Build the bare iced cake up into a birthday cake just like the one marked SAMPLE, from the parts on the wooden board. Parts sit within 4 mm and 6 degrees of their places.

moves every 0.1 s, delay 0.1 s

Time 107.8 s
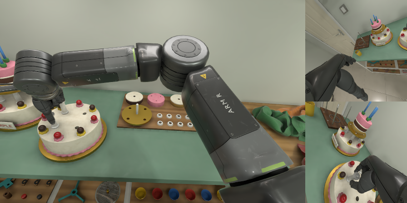C536 R425587339500600500441500581019t515523624i515570626m507543567r490542560l479540555e519531329 L367530257501600500557500418096t515512623i521394624m504394625r487393622l472396602e382527173 E465530

Ri500501499m500501506r500500502l501498503
Rm500501505r500500502l501498503
R502497500m500500504r500500502l500500502
R502487500r500500502
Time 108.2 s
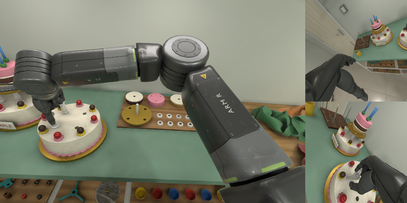C536 R425587339500600500441500581021t515522624i515571625m507544573r490541563l479538558e519531329 L367530257501600500557500418096t515512623i521394624m504394625r487393622l472396602e382527173 E465530

R503476500t500499500i500501500m500500501r500500502l500500501
R512468505500502500500l500500501e510483497
R525469511500504500500r500499501
R542480520500506500500r500499501
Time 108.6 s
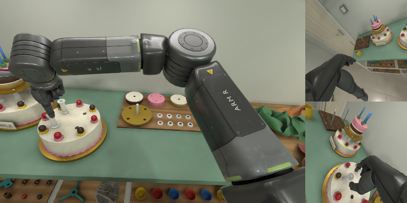C536 R429576341500600500443500582022t515521624i515572625m507544574r490541565l479539559e523526329 L367530257501600500557500418096t515512623i521394624m504394625r487393622l472396602e382527173 E465530

R556494526500507500500
R564503531500509500500
R565504531500510500500
R564504530500510500500
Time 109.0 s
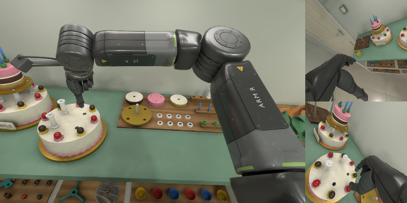C536 R452576352499600500453500588022t515521624i515572625m507544574r490540566l479539559e544526333 L367530257501600500557500418096t515512623i521394624m504394625r487393622l472396602e382527173 E465530

R564504530500511499500e554506500
R565505530500512499500e551507497
R564504530500512500500e550511495
R564504531500512500500e548513493
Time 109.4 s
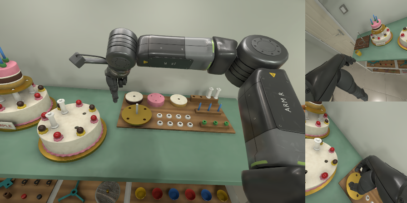C536 R477578364499600500467499594022t515521624i515572625m507544574r490540566l479539559e565530332 L366530257501600500557500418096t515512623i521394624m504394625r487393622l472396602e382527173 E465530

R564504531500512500500e546513490
R564504530500513499500
R564505529500513499500
R564505530500513499500
